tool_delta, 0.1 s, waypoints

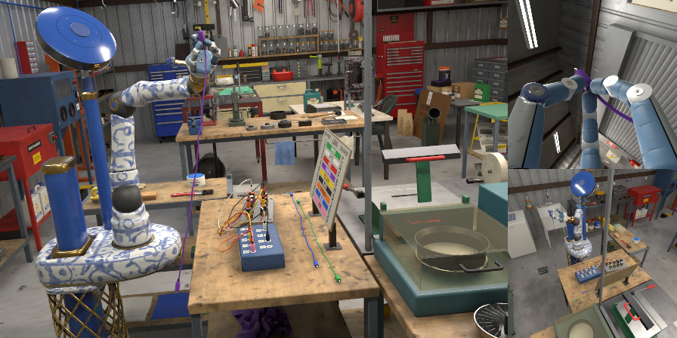R -142 15 1353, 20 -55 -81, 40 80 -44, 8, tips 0 -18 147, 9 1 143, -8 1 143. Base. Camera 1685, -2 27 96, 100 7 0

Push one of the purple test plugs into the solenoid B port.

R509505491498505501501t500502499i483496489m518496489 B500500500
